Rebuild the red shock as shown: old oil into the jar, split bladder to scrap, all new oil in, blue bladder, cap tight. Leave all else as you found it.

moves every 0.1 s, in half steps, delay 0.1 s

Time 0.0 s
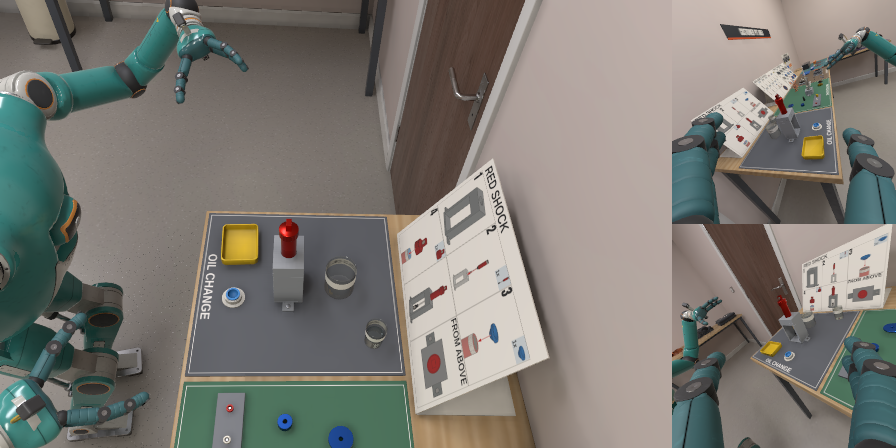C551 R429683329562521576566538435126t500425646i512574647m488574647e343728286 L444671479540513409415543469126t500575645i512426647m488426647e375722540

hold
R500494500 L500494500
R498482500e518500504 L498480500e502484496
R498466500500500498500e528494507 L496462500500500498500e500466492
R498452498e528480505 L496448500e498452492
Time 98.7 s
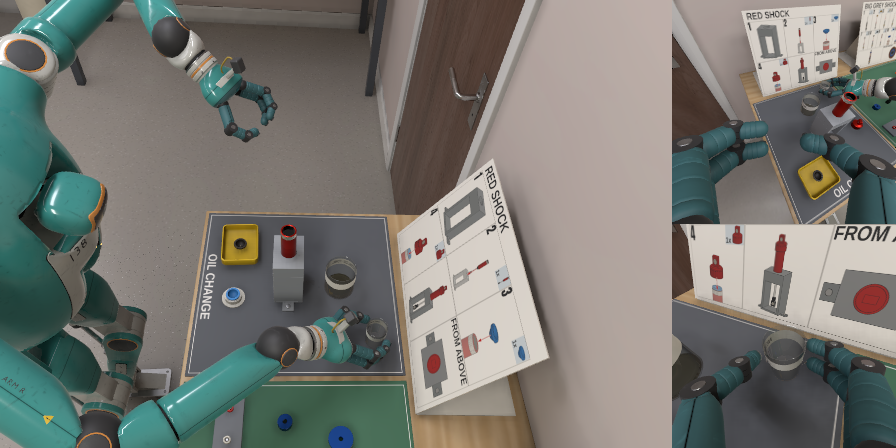C551 R533732368576551540547500412050t500466645i512533647m488533647e429693301 L475674447573560467459500409030t500524629i512477630m488477631e393642530

R500498500t500499500i500501500m500501500 L486558432511498530500e601530450
R496498498 L484568420513498534500e614530433
R492492494 L482572416517498536500e614530417
R478484488 L482576414517498538500e606532404
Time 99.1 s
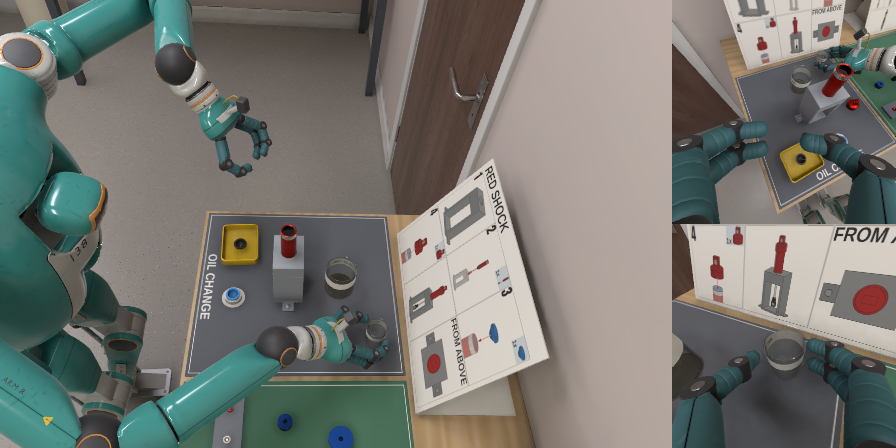C551 R533732368576551540547500412051t500466645i512533647m488533647e429693300 L472688432558577474460499408030t500524629i512477630m488477631e412648520

R466468483498500502500 L482574414517498536500e592530396
R448466481492496512500 L480578414517498536500e580530392
R434464483482494520500 L482576414515498536500
R424474492469490531500 L482576414515498538500
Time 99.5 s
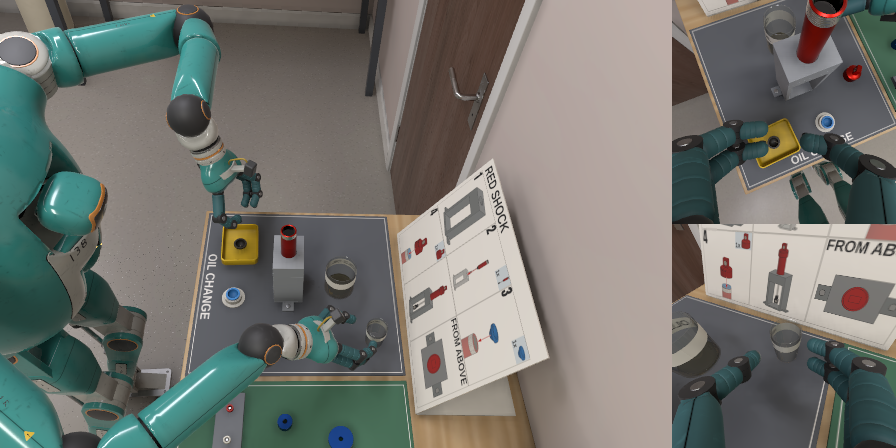C551 R522725363571559538548497413051t500465645i512533647m488533647e425687291 L467707411531594486462499407030t500524629i512477630m488477631e437656492

R418482500461484543500 L482576414515498536500
R416488502459480551500 L484572422515498532500
R416492504459480553500 L486570432513498528500
R416492504459478555500 L491560452510498520500
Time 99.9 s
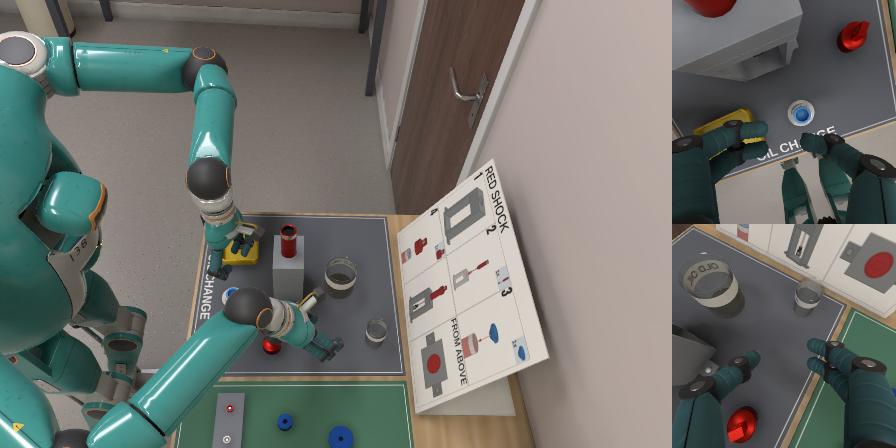C551 R506723363547585525559491420051t500465645i512533647m488533647e430675290 L463721396508600497464500407030t500524629i512477630m488477631e443662473

R418492504463476555500 L495548472504500512500
R426500504469478549500 L496532488
R440512505475482541500 L500520496500500500500
R460520503483488530500
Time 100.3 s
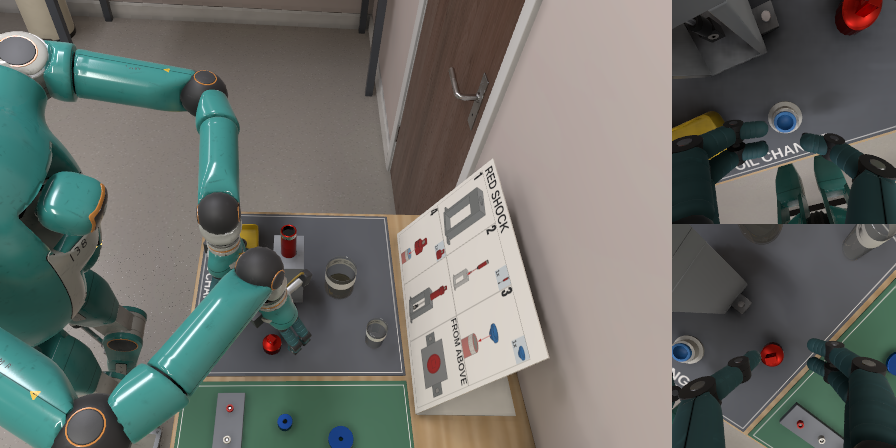C551 R488723363511599506573496432051t500465645i512533647m488533647e437667298 L461730390500600500464500407030t500524629i512477630m488477631e444668462

R480520502490494516500 L500502500
R494514502496498506500
hold
hold
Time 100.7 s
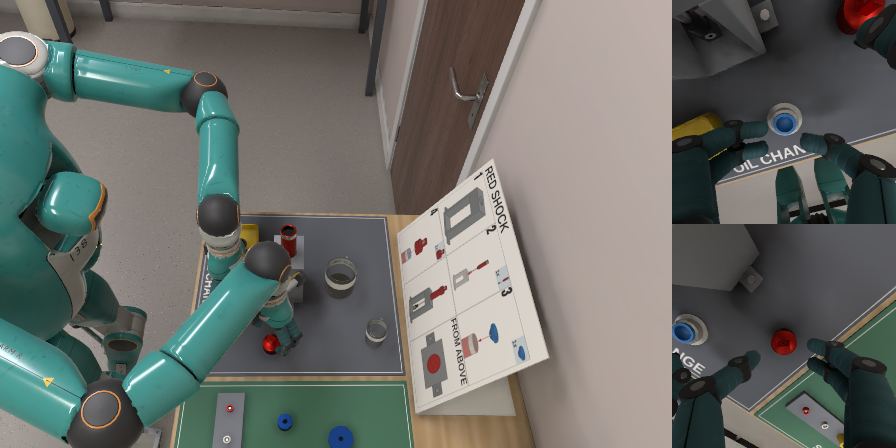C551 R484727363500600500576500435051t500465645i512533647m488533647e440667303 L462731390500600500464500407030t500524629i512477630m488477631e444669462

hold
L502510500
L504522498
L504530498
